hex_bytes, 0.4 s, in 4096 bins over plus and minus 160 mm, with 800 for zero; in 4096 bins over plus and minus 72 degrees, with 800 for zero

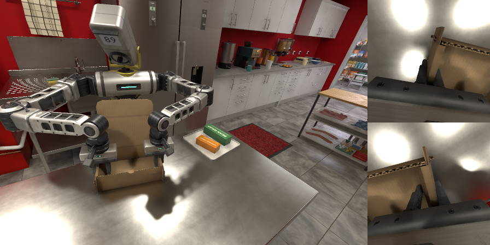R -261 503 457, -4 100 -1, -95 -4 -32, 30. L -63 507 525, 0 100 0, -95 0 -32, 9. Base. Camera 1495, 4 49 87, 100 -8 0

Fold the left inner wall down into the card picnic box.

7FE8708068758027F7EF7800800800800800800FFF800800800
